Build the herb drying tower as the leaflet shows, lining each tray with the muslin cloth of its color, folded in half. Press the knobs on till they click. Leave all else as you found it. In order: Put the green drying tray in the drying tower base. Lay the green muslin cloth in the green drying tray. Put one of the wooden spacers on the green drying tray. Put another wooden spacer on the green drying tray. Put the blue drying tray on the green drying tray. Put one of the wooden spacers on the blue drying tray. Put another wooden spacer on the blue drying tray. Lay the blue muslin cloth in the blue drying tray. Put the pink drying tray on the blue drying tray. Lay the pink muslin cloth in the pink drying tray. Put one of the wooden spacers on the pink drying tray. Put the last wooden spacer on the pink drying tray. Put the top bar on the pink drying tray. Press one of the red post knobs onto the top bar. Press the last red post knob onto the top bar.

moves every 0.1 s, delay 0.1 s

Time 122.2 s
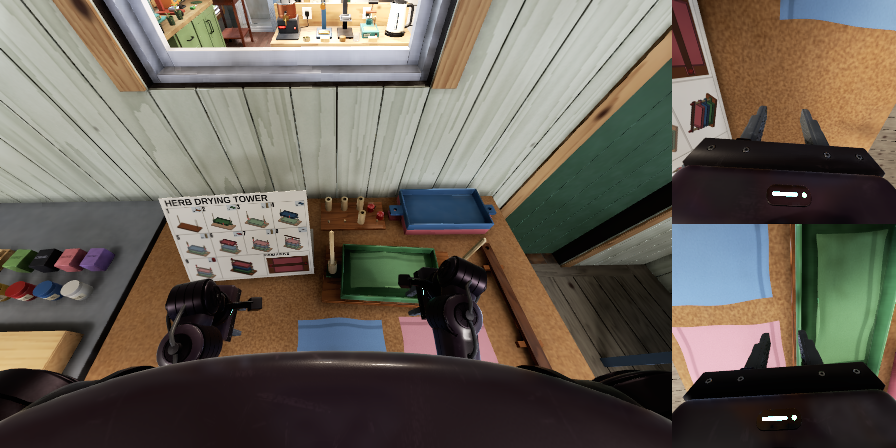C555 R551660292482598505501495600040e548620203 L437659281500600506501506400048e447613188 E500554

B500489500
B499478500
B498466500
B498456500
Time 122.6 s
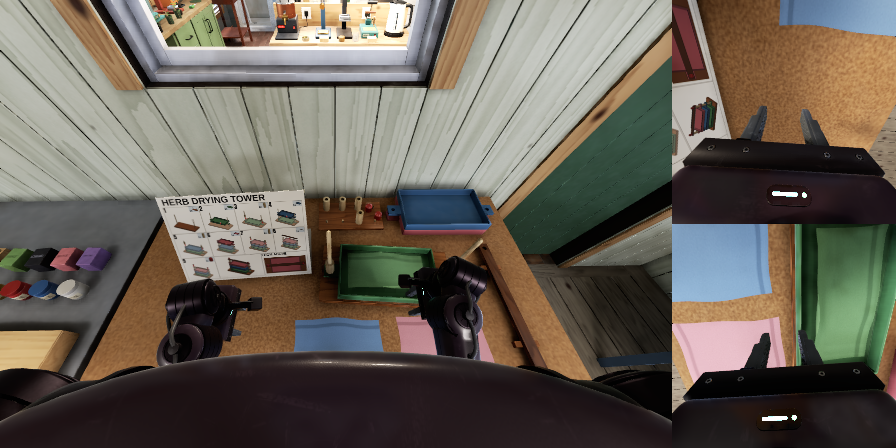C555 R552659292483598505501495600040e550620202 L438659281501600506501506400048e449613188 E500554

B498449500
B497444500
B497441500
B497441500
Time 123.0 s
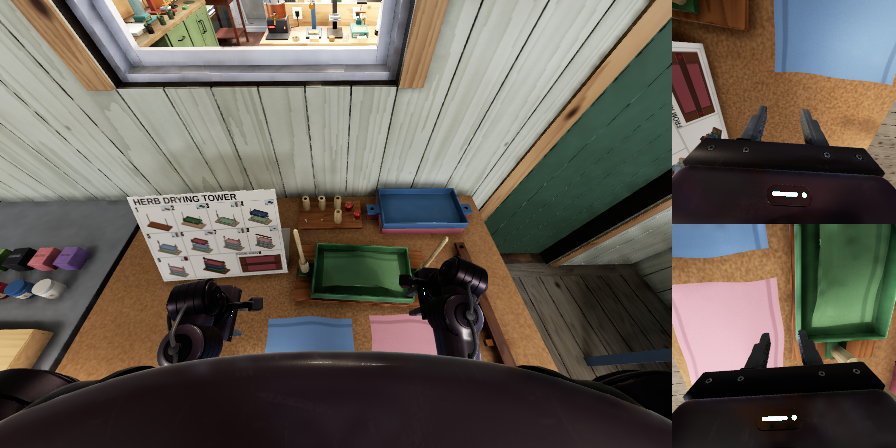C555 R551660292482598505501495600040e548620203 L438659281500600506501506400048e447612188 E500554

B498443500
B498448500
B498454500
B498463500
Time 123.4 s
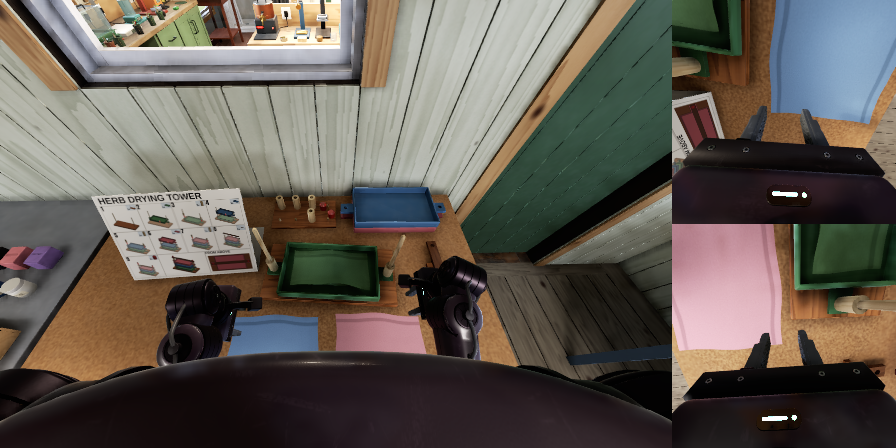C555 R551660293482598505501495600040e550620203 L437658281500600506501506400048e449613189 E500554

B499474500
B499484500
hold
hold
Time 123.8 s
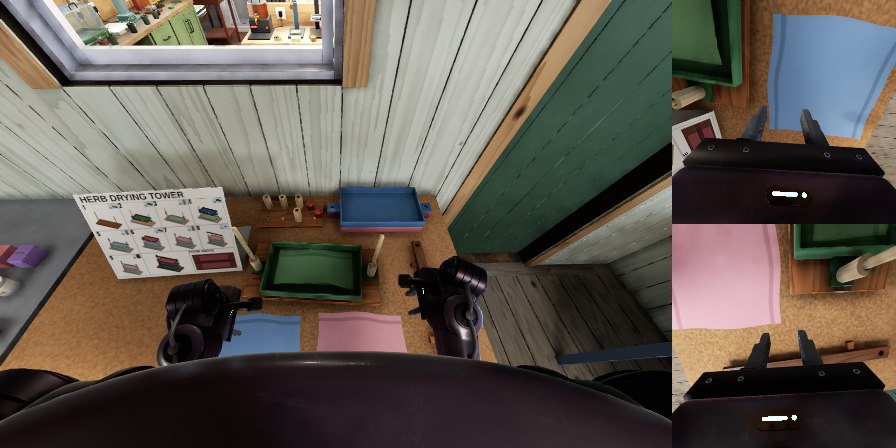C555 R552660293483598505501495600040e549620203 L438659281500600506501506400048e448613189 E500554

hold
hold
hold
hold
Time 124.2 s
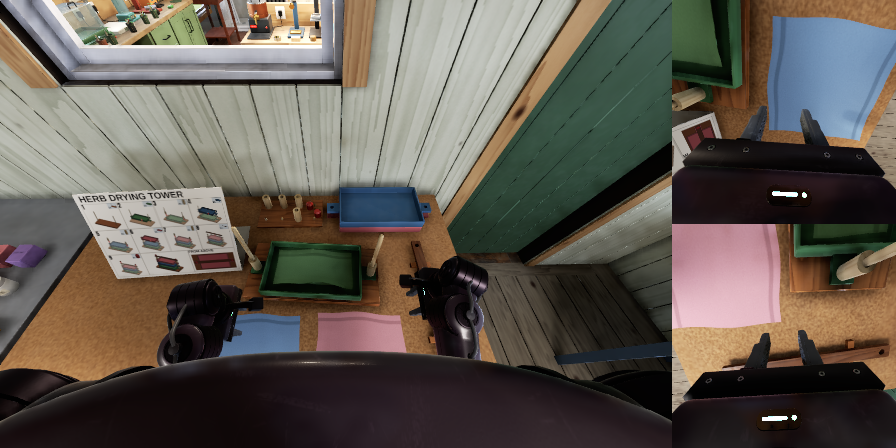C555 R552660293483598505501495600040e550620203 L439659281500600506501506400048e448613188 E500554

R504500504500500501496
R505500509
R508500516499499502500
R513499523498499503500
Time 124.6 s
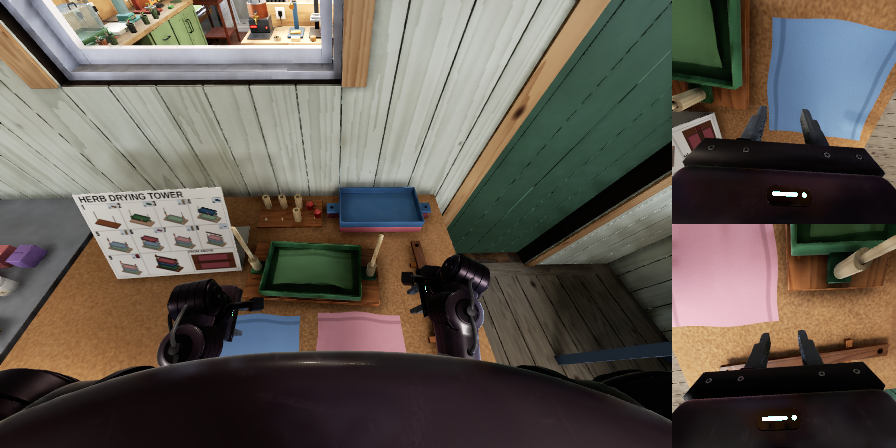C555 R553660295482598505501495600040e548622206 L439659281500600506501506400048e447613189 E500554

R516499530498499503500
R517499534498499504500
R515499536498499504500
R511500537499499503500
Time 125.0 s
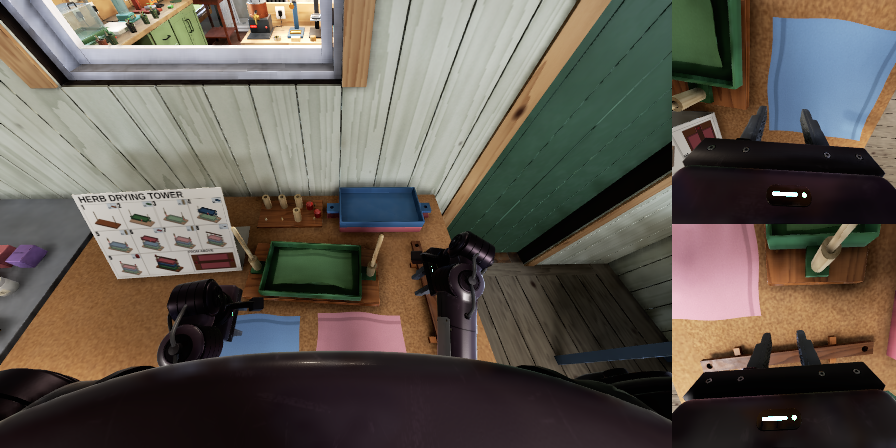C555 R559659307476597501499499600036e548627223 L439659281500600506501506400048e447613188 E500554

R507502538
R502503539
R499504540
R498505540
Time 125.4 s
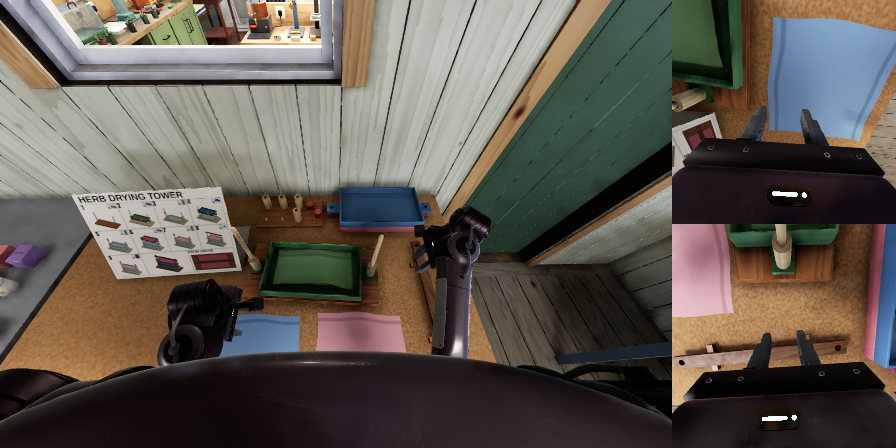C555 R562660324474596499498500600036e550627242 L439659281500600506501506400048e447613188 E500554

R498504540
R497504539
R494504538
R489504537
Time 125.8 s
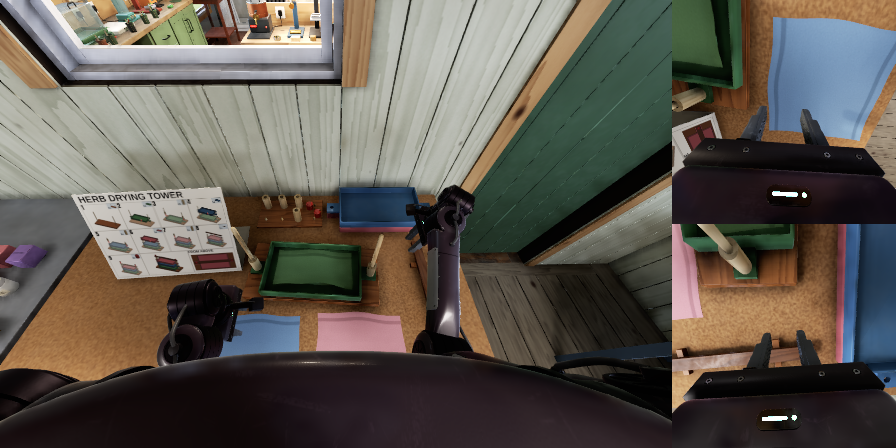C555 R560662342474596499498500600036e551624258 L439659281500600506501506400048e447612188 E500554

R483503535
R479503533
R478504533
R478505532
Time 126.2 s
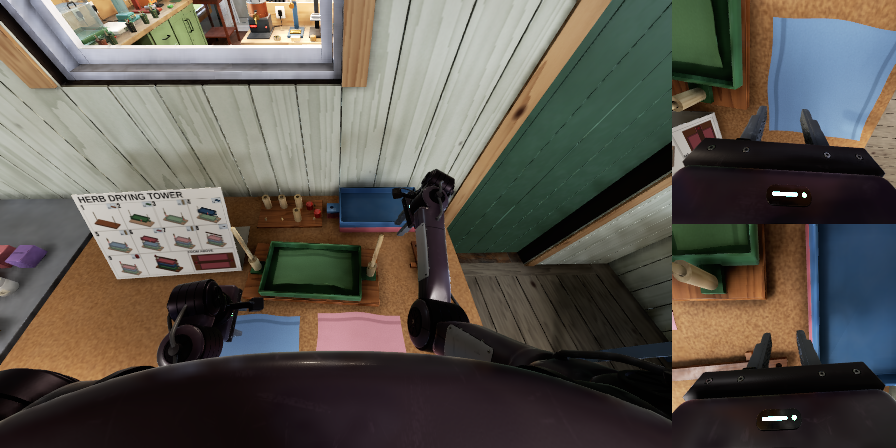C555 R553663358474597499498500600036e550618272 L439659281500600506501506400048e448612188 E500554

R481510526
R486516519
R493522510
R497525503
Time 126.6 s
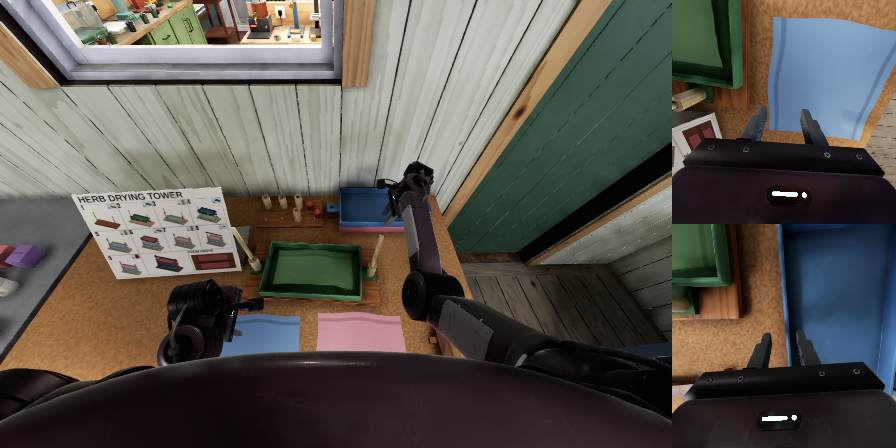C555 R544668370474597499498500600036e548610282 L439659281500600506501506400048e448612188 E500554

R500521500
R501513499
R501506499
hold
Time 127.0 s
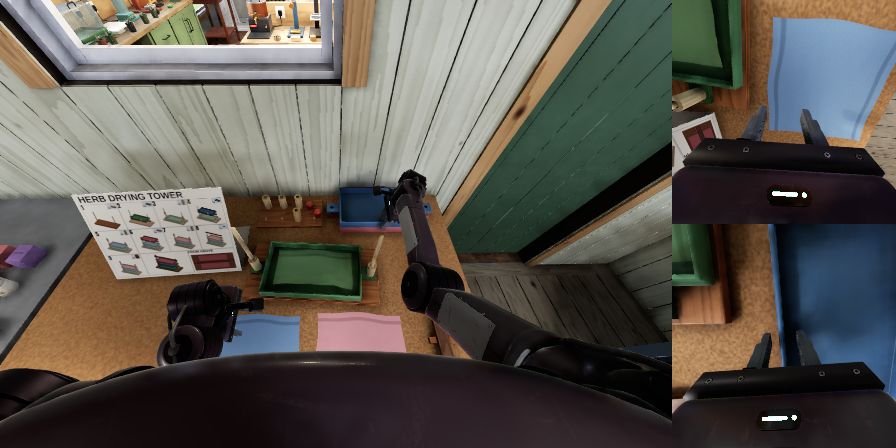C555 R544676372474597500498500600036e547608284 L439659281500600506501506400048e447612188 E500554

R501500499500500500500
hold
R501500499500500500464
hold
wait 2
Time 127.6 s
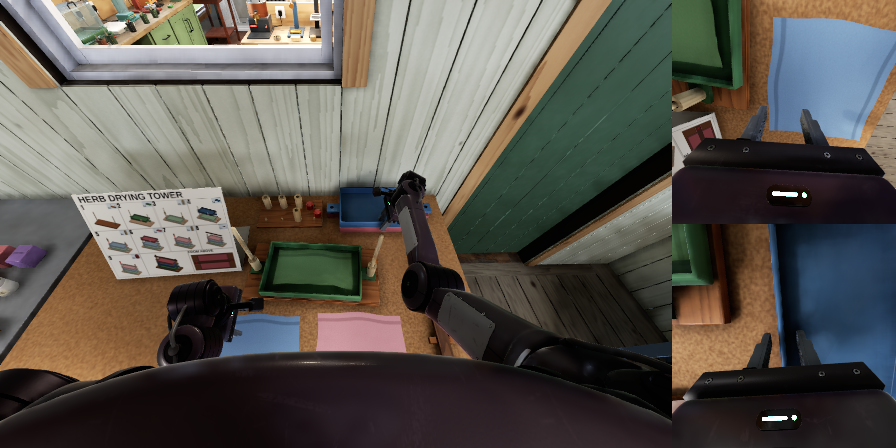C555 R543677372474597500498500600036e547608284 L439659281500600506501506400048e448612188 E500554

hold
hold
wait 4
R502501500
hold
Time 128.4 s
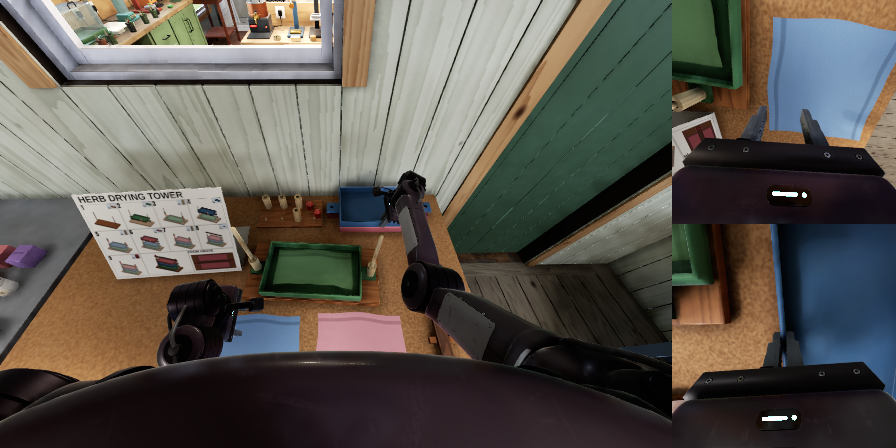C555 R543677372474597500498500600007e547608284 L439659281500600506501506400048e448612188 E500554

hold
R502500499
R502496499e500496499 L502496499e505497502
R501489499e500488500 L502488499e505489502
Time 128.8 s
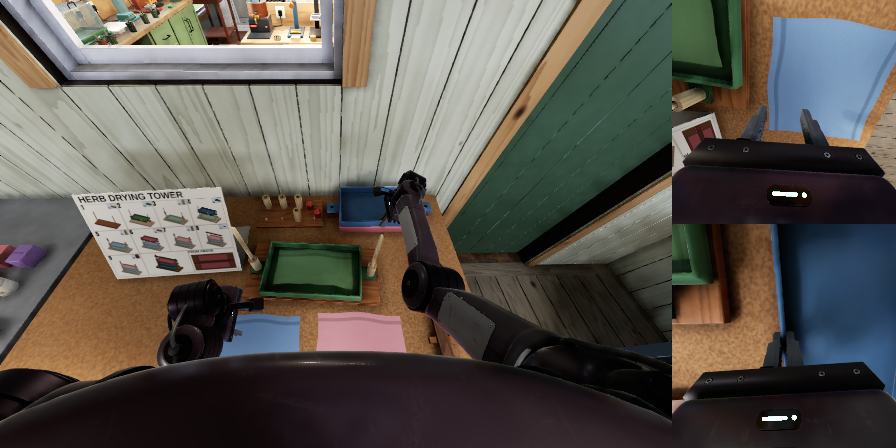C555 R544677372474597499498500600007e548608284 L439659281500600506501506400048e448613188 E500554

R501480500e499481500 L501481499e505482502
R501474499e498479499 L501476498e505480502
R501472499e498480499 L501473499e504481502
R500476499e498480499 L501477499e504482503
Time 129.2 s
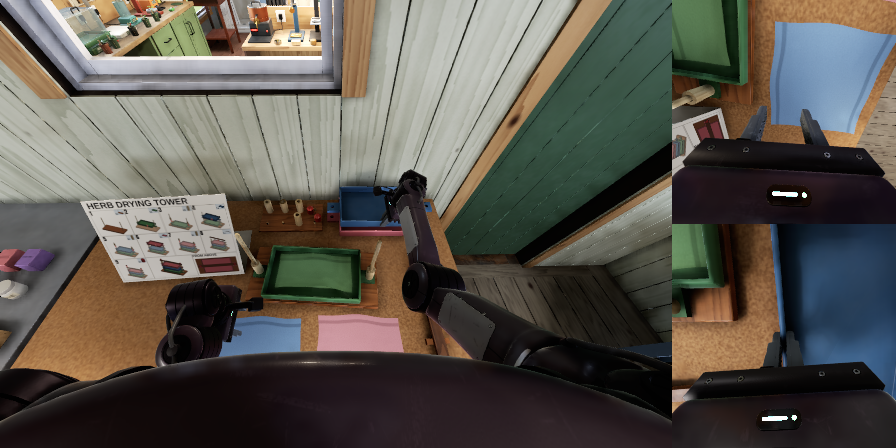C555 R544676371474597499498500600007e548609284 L439657280500600506501506400048e447613188 E500554

R501479499e499480500 L502480499e504482502
R501480500e499480500 L502480499e505481502
R501479500e499480500 L501479499e505481502
R501480499e498480500 L501481499e505481502
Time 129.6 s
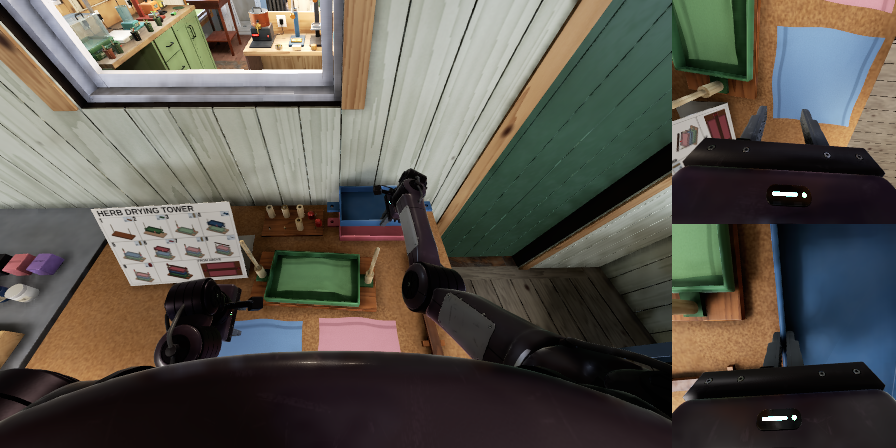C555 R544675371474597499498501600007e548609284 L439657280500600506501506400048e447614188 E500554

R501482499e498479500 L502484499e506481502
R501489499e499481501 L502489499e506483501
hold
R501499499
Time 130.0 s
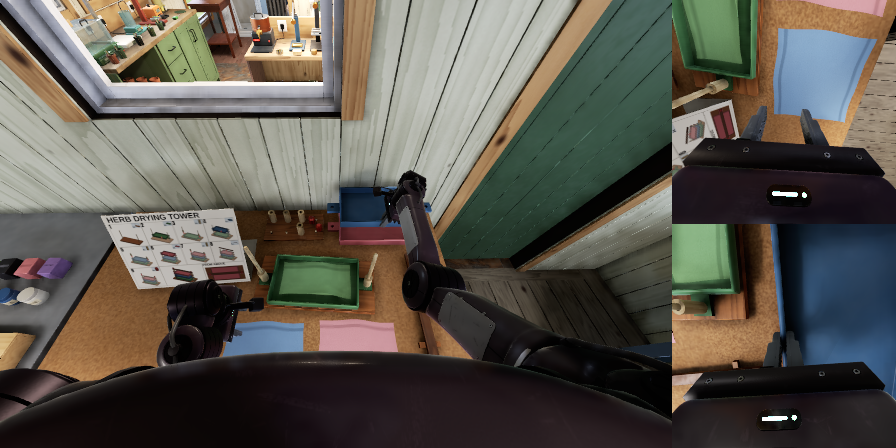C555 R544678371474597499498501600007e548608284 L439659281500600506501506400048e447613188 E500554

hold
hold
hold
R500495497502500500500
